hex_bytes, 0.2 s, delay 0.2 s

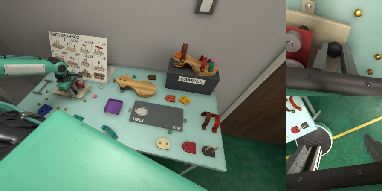R 569 137 130, 0 100 0, 89 0 -46, 110. L -423 621 508, 0 100 1, -15 1 -99, 25. Base. Head 27 52. Camera 659, 0 79 61, 100 0 0

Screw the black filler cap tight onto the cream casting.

8008008008008008000008008008007F7808D57DE9800800800800800
